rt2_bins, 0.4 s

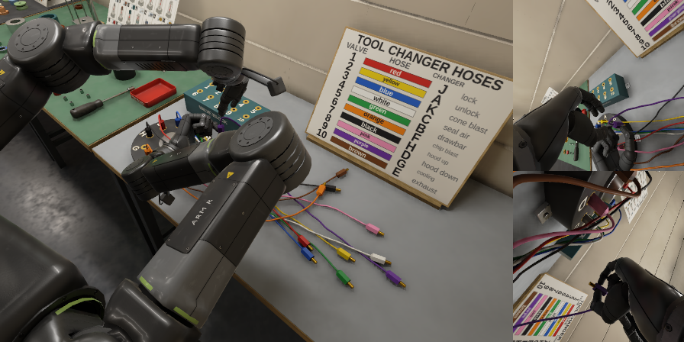R 538 -36 150, 76 -65 0, 65 76 0, 3, tips 18 36 106, 19 62 107, 7 45 64, -10 43 57, -22 42 52. L 539 -48 226, -5 34 -94, -99 -14 0, 27, tips 15 -26 124, 24 -67 125, 6 -68 125, -10 -40 66, -21 -39 59. Base. Camera 53 -390 645, 60 33 -73, 49 -87 0

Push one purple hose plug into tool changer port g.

0 128 128 128 128 128 128 255 128 128 128 128 128 128 128 128 128 128 128 128 128 128 128 126 134 104 128 128 128 184 128 128 128 128 128 128 128 128 128 128 128 128 128 128 128 128 128 128
